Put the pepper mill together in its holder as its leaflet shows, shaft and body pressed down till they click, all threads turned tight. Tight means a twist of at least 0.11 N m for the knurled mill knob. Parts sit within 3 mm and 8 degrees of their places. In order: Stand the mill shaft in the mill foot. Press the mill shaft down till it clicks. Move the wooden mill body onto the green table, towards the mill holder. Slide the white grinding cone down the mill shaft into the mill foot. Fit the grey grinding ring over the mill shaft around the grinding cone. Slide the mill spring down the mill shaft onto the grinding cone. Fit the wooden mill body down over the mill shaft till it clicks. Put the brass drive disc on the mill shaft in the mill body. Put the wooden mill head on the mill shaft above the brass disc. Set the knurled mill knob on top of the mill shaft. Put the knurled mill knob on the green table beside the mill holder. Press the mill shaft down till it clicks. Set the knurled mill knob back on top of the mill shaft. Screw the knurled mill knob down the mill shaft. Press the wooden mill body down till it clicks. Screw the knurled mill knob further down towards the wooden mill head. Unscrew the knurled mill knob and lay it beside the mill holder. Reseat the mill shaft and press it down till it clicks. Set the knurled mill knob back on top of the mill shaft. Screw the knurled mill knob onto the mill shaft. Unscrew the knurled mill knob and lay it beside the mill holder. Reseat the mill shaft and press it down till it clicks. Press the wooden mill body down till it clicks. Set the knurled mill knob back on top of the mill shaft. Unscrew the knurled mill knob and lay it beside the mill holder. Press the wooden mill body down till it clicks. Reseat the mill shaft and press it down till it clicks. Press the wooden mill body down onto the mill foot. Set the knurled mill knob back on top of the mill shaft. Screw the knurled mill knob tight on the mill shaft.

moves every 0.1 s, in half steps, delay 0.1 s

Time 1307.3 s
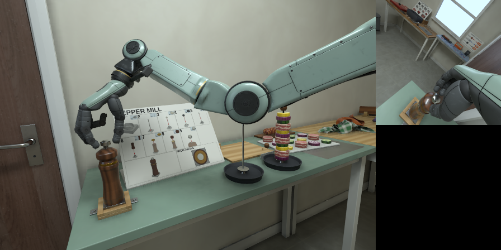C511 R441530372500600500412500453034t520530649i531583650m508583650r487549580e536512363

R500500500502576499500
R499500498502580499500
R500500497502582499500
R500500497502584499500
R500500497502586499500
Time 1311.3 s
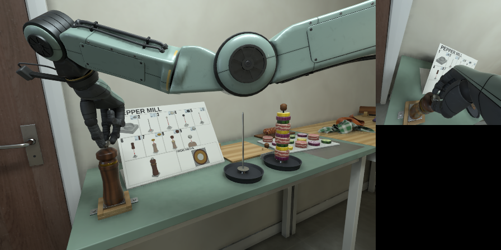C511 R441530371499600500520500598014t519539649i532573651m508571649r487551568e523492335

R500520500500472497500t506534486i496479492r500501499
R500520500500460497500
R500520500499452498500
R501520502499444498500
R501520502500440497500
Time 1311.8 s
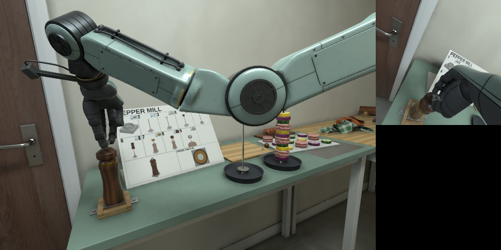C511 R441530371499600500481500598013t519539648i532572650m507571649r487551567e529509336

R500520500500432497500
R500520500499424498500
R501520502499420498500
R500520503499418498500
R500520503499416498500
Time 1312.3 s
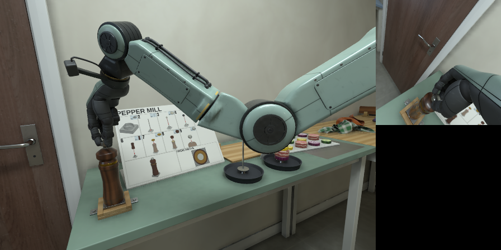C511 R441530371499600500421499562013t519539648i532572650m507571649r487551567e537522344

R500520503499414498500
R498520501499414498500
R500520500499416498500
R500520503499418498500
R500520503497420497500
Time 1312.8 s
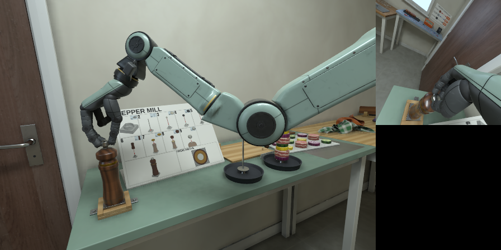C511 R441530371499600501400499493013t519539648i532572650m507571649r487551567e539521354

R498520501497426497500
R498520501499430498500
R498518501499434498500
R501518502499444498500
R500520500499452498500
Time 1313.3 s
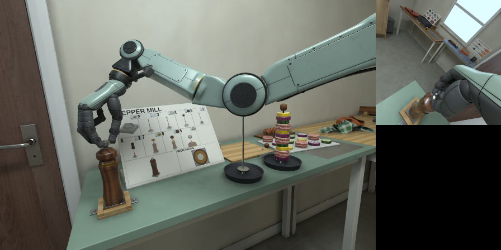C511 R440530372499600501429500429013t519539648i532572650m507571649r487551567e533502366

R500518500499470498500
R500518500499488498500
hold
hold
R501514502
R500510503t507534486i495478492
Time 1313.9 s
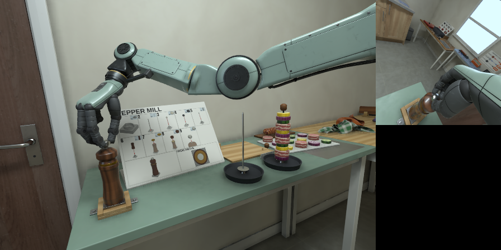C511 R441530372499600500440499420013t519539648i532572650m507571649r487551567e531496367

R498506501
R500504500
R500504500
R500504500
hold
hold
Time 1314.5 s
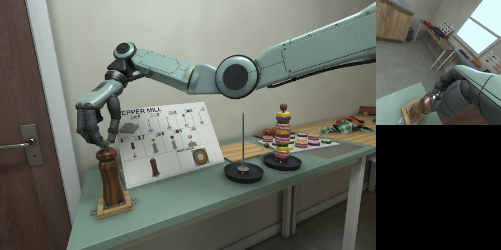C511 R440530372500600500440500420014t519539649i531573651m507571649r487551567e531495367

Rt503518494i497488496m500493497
Rt499500500i500499500m500499500
Rt500499500i500501500m500501500
hold
Rt501501500i500501500m500501500
Rt501500500i500501500m500501500
Rt501496500i500505500m500505500r500500501
Rt500493499i499510499m500510500r500498506
Rt500491499m501512500r500499506
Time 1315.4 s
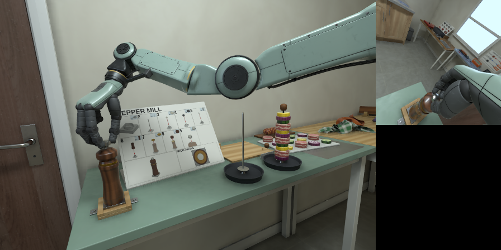C511 R440530372500600500440500420023t520535649i532577651m507575649r487551568e531495367

Rt500496500i499504499m501506500r500499506
Rr500499506
Rr500499505
Ri500499500r500499504
hold
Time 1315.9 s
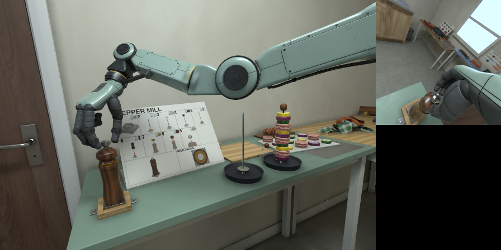C511 R440530372500600500440500420035t520529649i531583650m508583649r487549578e531495367

R500498500500510500500
R500498500500528500500r500500501
R502500499500542500500
R502502499500554500500
R502502499500562500500
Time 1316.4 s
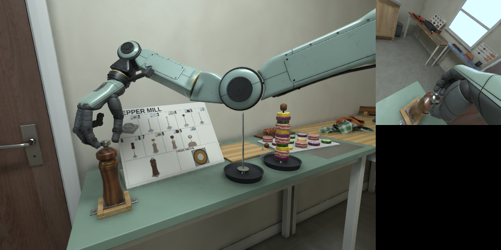C511 R440530372500600500422500437035t520529649i531583650m508583649r487549580e535508364

R502500499500566500500
R502500499502572499500
R500500500502576499500
R500500497502580499500
R500500497502582499500
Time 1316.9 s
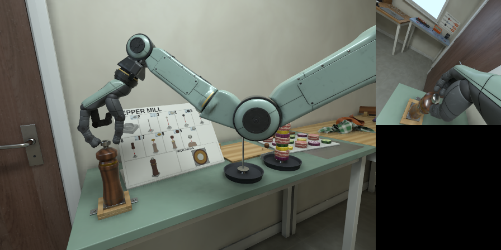C511 R441530372500600499400500494035t520529649i531583650m508583649r487549580e539520356

R500500497502584499500
R499500498502586499500
R499500498502586499500
R499500498503584497500
R500498497503580497500
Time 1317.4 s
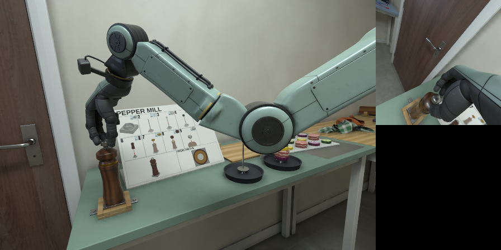C511 R441530372499600498433501575035t520529649i531583650m508583649r487549580e535519341

R500498497503574497500
R499500498503568497500
R499500498502564499500
R500498500500556497500
R502498499500544497500
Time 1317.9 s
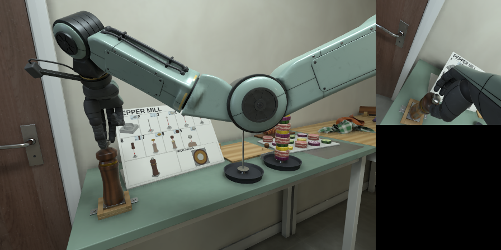C511 R441530371499600500490500599035t520529649i531583650m508583649r487549580e528506336

R502498499502538499500
R500500500500528500500
hold
R500500500
hold
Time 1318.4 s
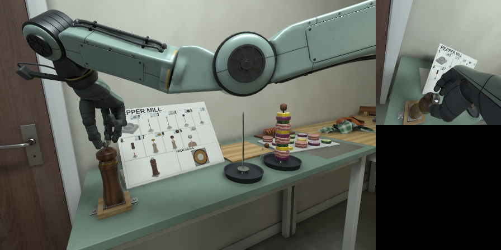C511 R441530371500600500520500598035t520529649i531583650m508583649r487549580e523492335

hold
R500502500
hold
R500502500
hold
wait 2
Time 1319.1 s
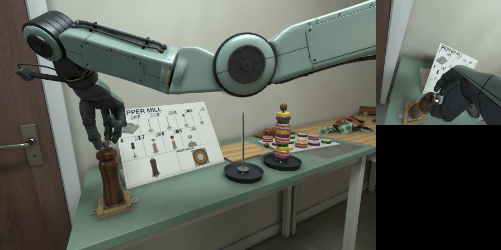C511 R441530371500600500520500598035t520529649i531583650m508583649r487549580e523492335

Rt500504500i500496500m500498501
Rt500505500i500495500m500496501
Rt500505500i500495500m500496500
Rt500505500i500495500m500494500
Rt500504500i500495500m500494500
Rt500504500i500495500m500495500
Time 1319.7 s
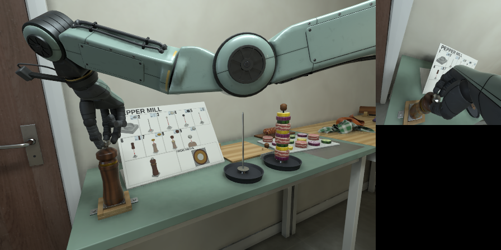C511 R441530371500600500520500598021t520536649i531575650m508576650r487549580e523492335

Rt499500500i500499500m500494500
Rm500494500
Rt500508498i499495499m500497499
Rt502522494i498489497m499493496r500500497
Rt502524492m499493495r500500496
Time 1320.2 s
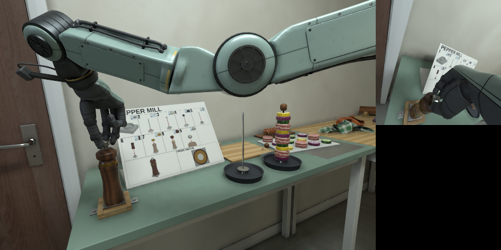C511 R441530371500600500520500598017t519537649i531573650m508573650r487549579e523492335

Rt503524492i498488496m499490495
Rt503524491i498487495m500489495r500500497
Ri498486495r500500497
Rt503525491m500488495r500500497
Ri497486495r500500497
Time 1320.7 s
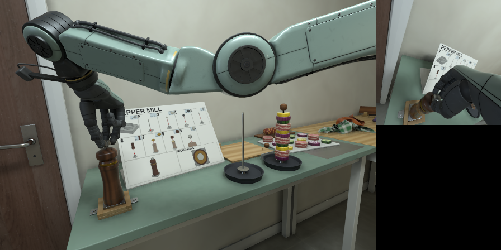C511 R441530371500600500520500598015t519539648i531573650m508573650r487549574e523492335

Rt503526491m499488494r500501497
R501502502t503527490i497485495m499487494r500501497
R501508502t504528490r500501497
R500514500t504528489i497484494m500487494r500501497
R500518500t504531487i497483493m500486493
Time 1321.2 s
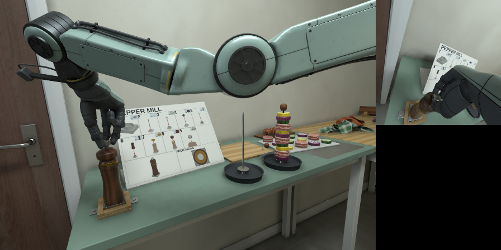C511 R441531371499600500520500598014t519539648i531573650m507572649r487550569e523493335

R500518500500492497500t504533486i497482493m500485493r500502498
R500518500500474497500
R500518500499462498500t504532487
R503516500499452498500
R501516502500444500500
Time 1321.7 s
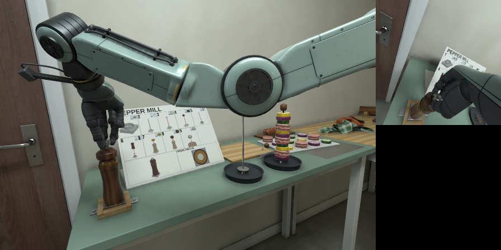C511 R441531371499600500493500600013t520540648i532572650m507572649r487552567e527505335

R501516502502440499500
R501516502500434497500
R501516502499426498500
R501516502499420498500
R500516503499416498500
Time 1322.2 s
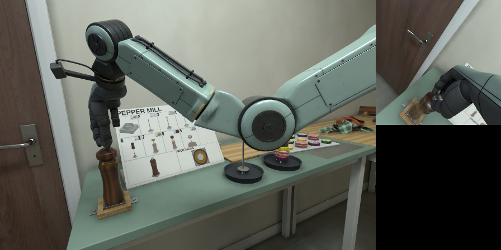C511 R441531371500600500433499574013t520540648i532572650m507572649r487552567e536521341

R500516503499416498500
R501516502499416498500
R500516500499414498500
R500516503497414500500
R498516504497418500500
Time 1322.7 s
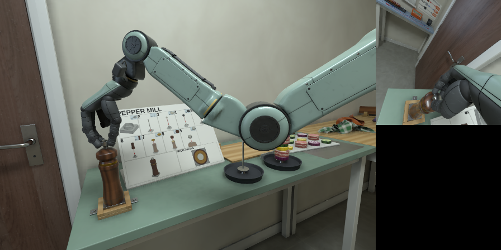C511 R441531371500600501400500502013t520540648i532572650m507572649r487552567e539522354

R497516503497420500500
R498516501499424498500
R498516501499430498500
R498516501497436500500
R498516501497444500500
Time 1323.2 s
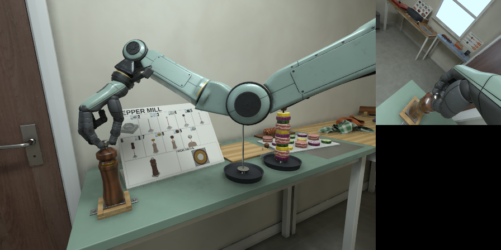C511 R441531372499600501418500442013t520540648i532572650m507572649r487552567e536511363

R497514500499450498500
R499514498499466498500
R500516500499486498500i495482493
hold
hold
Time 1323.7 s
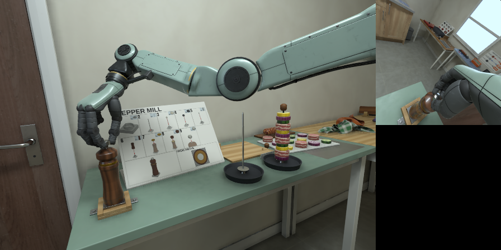C511 R441531372499600500440499420013t520540648i531572650m507572649r487552567e531496367

R497512500
R497510500
R498506501
R498502501
R497498500
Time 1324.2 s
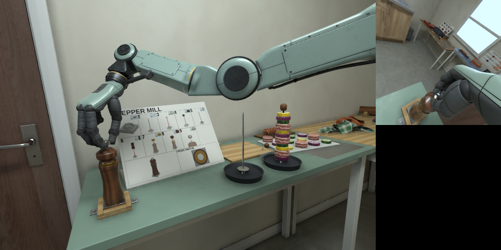C511 R441531372500600500440500420014t520540648i531572650m507572649r487552567e531496367

R499494498
R500490500
R501490502
hold
R500498500
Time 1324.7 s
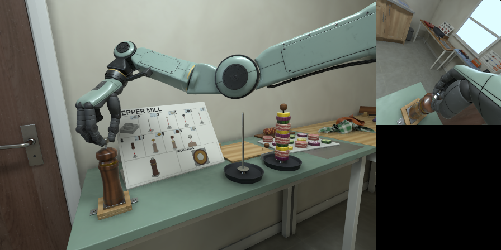C511 R440529372500600500440500420014t520540648i531572650m507572649r487552567e531495367

hold
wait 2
R504500499
R507500496t502532487m500486494
R506500498
hold
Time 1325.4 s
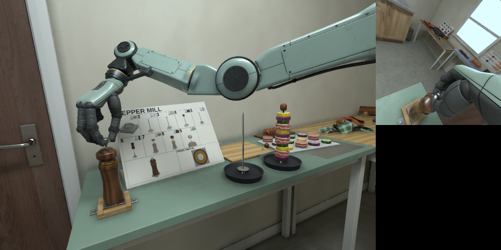C511 R441529371500600500440500420014t520540648i531572650m507573649r487552567e532497367

hold
hold
hold
R503498500
R507498502
hold
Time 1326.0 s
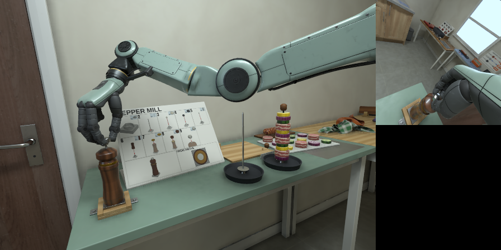C511 R442529372500600500440500420014t520540648i531572650m507573649r487552567e532497367

hold
hold
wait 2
R501484504500502500500
R503468513500508500500
R509462529500516500500
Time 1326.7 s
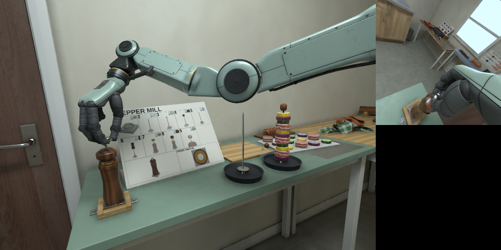C511 R442526372500600500439500421014t520540648i531572650m507573649r487552567e532497368

R515464545500522500500
R517464554500528500500
R521466556500532500500
R526488546502534499500
R532516531502534499500
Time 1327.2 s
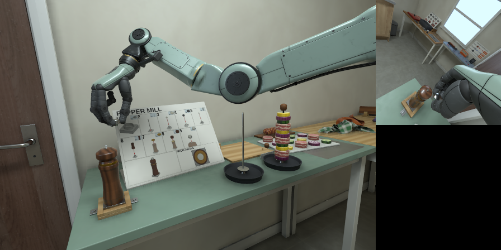C511 R447517386499600500420500439014t520540648i531572650m507573649r487552567e536502373

R537544513500534500500
R541564502500534500500
R543580492500532497500
R541588483500530497500
R540590479500528500500
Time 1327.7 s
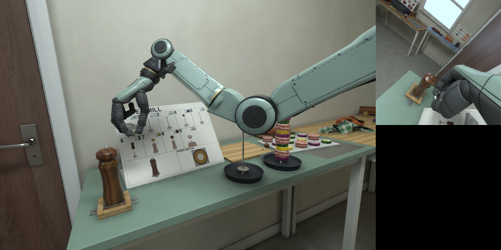C511 R457530388500600500406500465014t520540648i531572650m507573649r487552567e546522369

R539590477500526500500
R539590477502524499500t502531487i497480492
R537588479502524499500
R536586480500522500500
R530578482499518498500
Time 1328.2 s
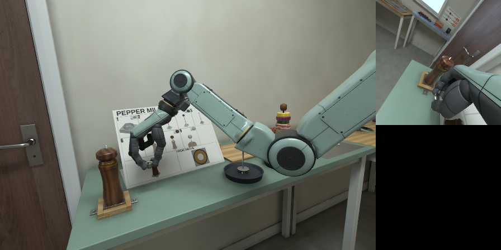C511 R469558382500600500400500493013t519540648i532571650m508573650r487552567e566548355

R519568489500512497500
R509558495502506499500
R504544499
R503530500
R500518500
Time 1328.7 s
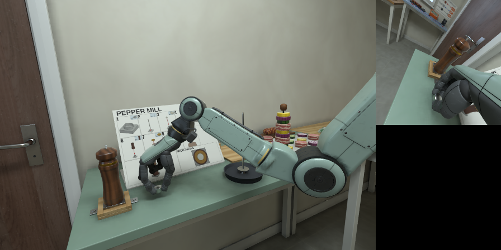C511 R472574379501600500400501501013t518540648i532571649m508573650r487552567e573553351

R500512500
Rt505531488m500484493
hold
hold
R500500500
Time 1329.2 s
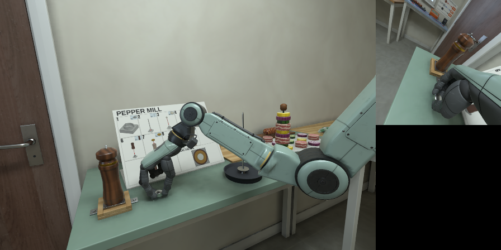C511 R472576379501600500400501501014t518540648i532571649m508573650r487552567e574554351

hold
R500502500
hold
hold
Rt506532487
hold
